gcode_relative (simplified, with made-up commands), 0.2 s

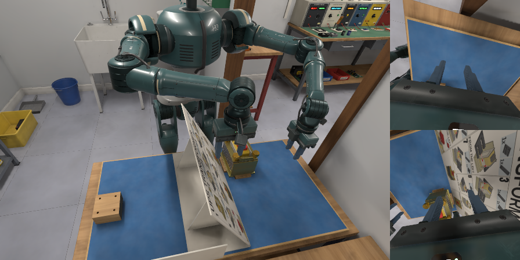R 539 -95 234, 0 0 -100, -23 -97 0, 60. L 541 226 104, 0 0 -100, 97 -23 0, 45. Base. Camera 869 -382 693, -67 34 -66, 42 91 4

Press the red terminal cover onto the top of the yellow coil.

M2
